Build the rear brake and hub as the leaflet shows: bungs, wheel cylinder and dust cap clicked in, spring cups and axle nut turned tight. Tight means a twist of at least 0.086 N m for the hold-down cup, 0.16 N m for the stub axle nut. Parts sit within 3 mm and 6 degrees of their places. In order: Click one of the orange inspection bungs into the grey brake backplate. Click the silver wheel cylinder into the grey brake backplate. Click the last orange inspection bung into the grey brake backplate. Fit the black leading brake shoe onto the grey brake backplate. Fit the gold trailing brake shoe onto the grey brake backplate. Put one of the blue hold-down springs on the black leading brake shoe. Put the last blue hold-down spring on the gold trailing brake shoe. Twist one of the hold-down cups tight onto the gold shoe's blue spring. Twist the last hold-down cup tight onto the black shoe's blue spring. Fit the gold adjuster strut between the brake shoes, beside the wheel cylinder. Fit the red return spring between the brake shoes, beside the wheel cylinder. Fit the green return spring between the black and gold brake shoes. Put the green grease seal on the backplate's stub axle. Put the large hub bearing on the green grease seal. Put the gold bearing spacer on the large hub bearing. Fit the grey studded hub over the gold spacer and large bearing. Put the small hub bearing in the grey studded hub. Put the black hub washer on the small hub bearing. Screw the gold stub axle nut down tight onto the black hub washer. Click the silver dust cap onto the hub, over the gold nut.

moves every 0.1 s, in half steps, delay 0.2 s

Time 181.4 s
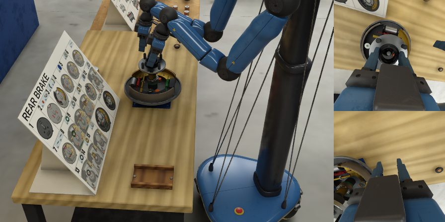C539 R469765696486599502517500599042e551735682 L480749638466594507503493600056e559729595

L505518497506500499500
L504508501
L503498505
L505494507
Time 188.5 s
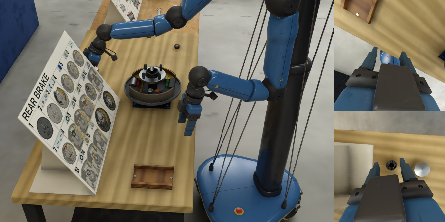C539 R402775656451587491481500598058e510712670 L515767551480598495473500596065e599738574

R500538500e502542500 L500538500e498540500
R500530500e500532500 L500528500e498530500
L500512500
R500500500
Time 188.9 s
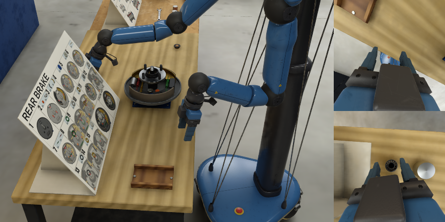C539 R403783656451587491481500598058e510719670 L515775551480598495473500596065e599746574

hold
hold
L500500500
R500504500
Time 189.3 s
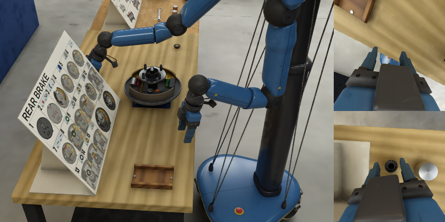C539 R402784656451587491481500598058e509721670 L515776551480598494473500596065e599747574

R500520502
R501534504
R502532502
R500520500
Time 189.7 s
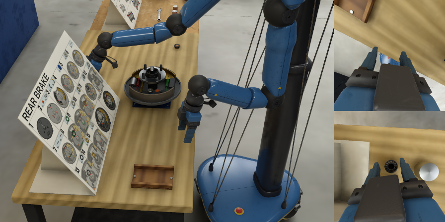C539 R402786656451587491481500598058e509720670 L515777550480598494473500596065e599747574

R500508500
hold
R500500500
R500500500
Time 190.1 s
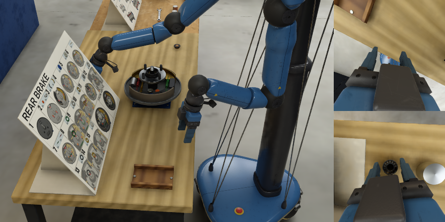C539 R402791656451587491481500598058e508719670 L515777551480598494473500596065e599747574

hold
R500500500500500500460
R500500500500500500460
R500498500500500500460
hold
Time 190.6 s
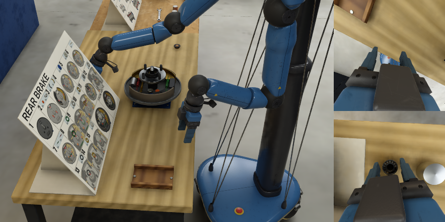C539 R402791656451587491481500598058e507718670 L515777551480598494473500596065e599747574

R502500500500500500460
R502500500500500500460
R502500500500500500490
R500500500500500500490
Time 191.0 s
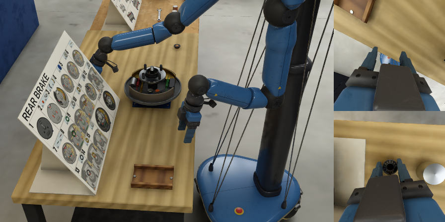C539 R402791656451587491481500598043e507719670 L515777550480598494473500596065e599747574

R500500500500500500490
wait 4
R500488500
R502472500
R511444496500498500500
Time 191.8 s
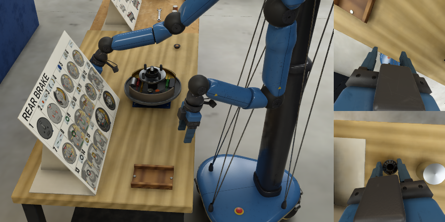C539 R402791656451587491481500598043e508719671 L515777551480598494473500596065e599747574

R526418494
R543400489500496500500
R556390486500494500500
R569390485500494500500
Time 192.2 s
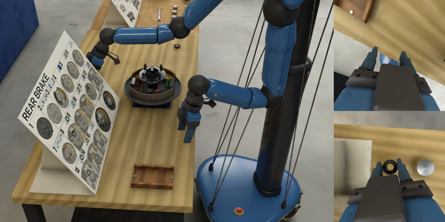C539 R406777655451587490480500598043e513724671 L515777551480598494473500596065e599747574

R580394481500492500500
R596418476500490500500
R615448473500488498500
R629472472500488498500
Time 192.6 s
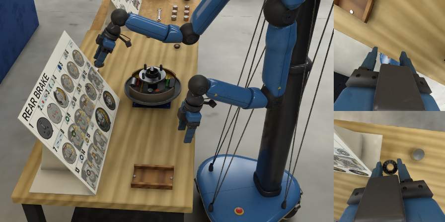C539 R422754652451586488475500597043e523732671 L515777550480598495473500596065e599747574

R634482469500486500500
R632484468498486500500
R632486468498486498500
R621490472500488498500
